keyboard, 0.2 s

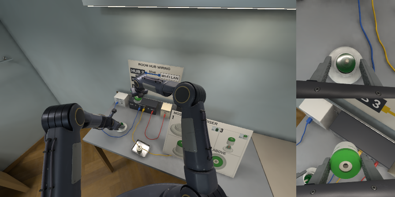R -76 544 641, -17 90 41, 94 2 35, 59. L -214 722 517, 33 82 47, 81 0 -58, 57. Base. Camera 768, 0 66 75, 100 0 0

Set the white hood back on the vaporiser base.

R> x10 L> r1 z33
